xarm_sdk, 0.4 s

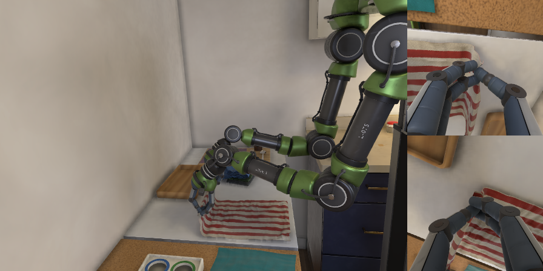R 598 -187 101, 16 0 -99, -89 -43 -15, 0, tips 0 -1 145, 12 0 145, -12 5 147. L 598 36 100, 16 0 -99, 99 0 16, 0, tips 0 7 145, 12 -5 146, -12 2 144. Base. Camera 355 928 644, 22 -94 -27, -97 -21 -9
right.set_servo_cartesian([598.5, -186.6, 100.5, -171.6, -4.2, -64.9])
right.set_gripper_position(0)
right.move_thumb(0.0, -1.2, 144.6)
right.move_index(11.5, -0.3, 144.9)
right.move_middle(-11.5, 4.7, 146.7)
left.set_servo_cartesian([598.3, 35.9, 100.3, 170.7, -0.1, 89.8])
left.set_gripper_position(0)
left.move_thumb(0.0, 6.9, 145.0)
left.move_index(11.5, -5.0, 146.0)
left.move_middle(-11.5, 1.7, 143.9)
base.move(0.0, 0.0, 0.0)

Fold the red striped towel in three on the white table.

right.set_servo_cartesian([550.4, -187.3, 108.5, -168.4, -5.6, -64.4])
right.set_gripper_position(3)
right.move_thumb(0.0, 27.9, 123.7)
right.move_index(11.5, -20.3, 132.8)
right.move_middle(-11.5, -20.6, 132.4)
left.set_servo_cartesian([550.1, 36.2, 106.9, 167.1, 0.1, 90.3])
left.move_thumb(0.0, -23.1, 125.3)
left.move_index(11.5, 18.8, 132.9)
left.move_middle(-11.5, 19.2, 133.0)
base.move(-0.1, 0.0, 0.0)
